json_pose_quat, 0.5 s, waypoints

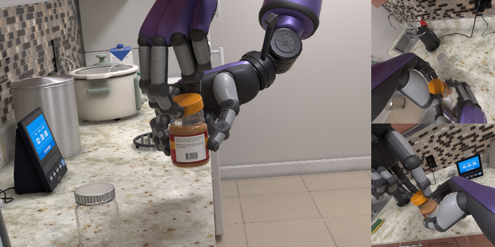R 721 -180 163, 22 81 -54, 96 -27 0, 69, tips 26 35 218, 41 129 220, 10 129 219, -18 75 98, -39 74 89. L 731 -162 256, -11 -18 -98, -49 -84 21, 64, tips 26 -35 218, 41 -124 219, 11 -126 219, -18 -75 98, -39 -73 89. Camera 677 1038 476, 4 -97 -22, -100 -2 -8
{"right": {"position": [0.721, -0.180, 0.163], "rotation": [0.289, -0.699, -0.532, -0.381], "gripper": 0.069, "thumb": [0.026, 0.035, 0.218], "index": [0.041, 0.129, 0.220], "middle": [0.010, 0.129, 0.219], "ring": [-0.018, 0.075, 0.098], "little": [-0.039, 0.074, 0.089]}, "left": {"position": [0.731, -0.162, 0.256], "rotation": [0.102, 0.960, -0.259, -0.029], "gripper": 0.064, "thumb": [0.026, -0.035, 0.218], "index": [0.041, -0.124, 0.219], "middle": [0.011, -0.126, 0.219], "ring": [-0.018, -0.075, 0.098], "little": [-0.039, -0.073, 0.089]}}

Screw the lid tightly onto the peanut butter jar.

{"right": {"position": [0.721, -0.180, 0.164], "gripper": 0.054, "thumb": [0.030, 0.063, 0.213], "index": [0.040, 0.116, 0.217], "middle": [0.010, 0.116, 0.216], "little": [-0.038, 0.074, 0.089]}, "left": {"position": [0.725, -0.172, 0.253], "rotation": [0.083, 0.962, -0.259, -0.024], "gripper": 0.049, "thumb": [0.029, -0.062, 0.213], "index": [0.040, -0.111, 0.216], "middle": [0.011, -0.113, 0.215], "ring": [-0.018, -0.075, 0.097], "little": [-0.037, -0.072, 0.090]}}
